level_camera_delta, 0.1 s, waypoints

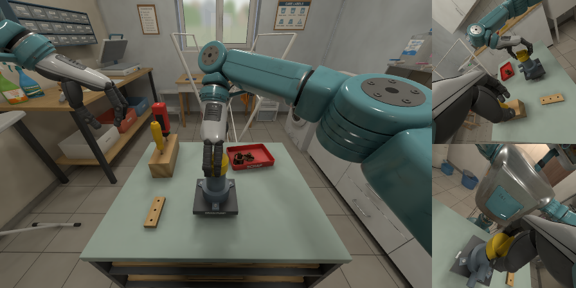R 0 246 277, 0 100 0, -17 0 -98, 52, tips 16 14 124, 24 80 126, 6 80 125. L -251 161 319, 0 100 0, -91 0 -42, 25, tips 15 -27 125, 24 -67 125, 6 -66 125. Base. Head 0 35. Camera 1283, 0 57 82, 100 0 0

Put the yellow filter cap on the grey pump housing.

R499505503500500500486t503539489i498479496m499479494 L501500500500500500501t500500500i500500500m500500500 B500500500 E499501
